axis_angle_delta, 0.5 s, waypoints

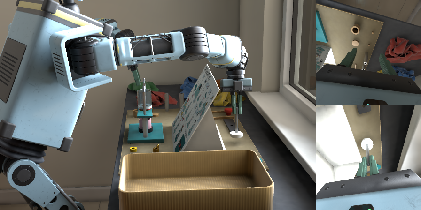R 613 -323 138, -12 -22 -97, 87 -48 0, 9. L 505 241 165, 22 -12 -97, 50 87 0, 67. Base. Camera -489 -1592 654, 49 82 -28, 85 -52 -3

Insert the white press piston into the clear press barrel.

right position: -0.1 3.4 19.2; rotation: 0.00 -0.01 1.00 31.3; gripper: 0.0
left position: 0.0 0.0 0.0
base: 0.0 0.0 0.0
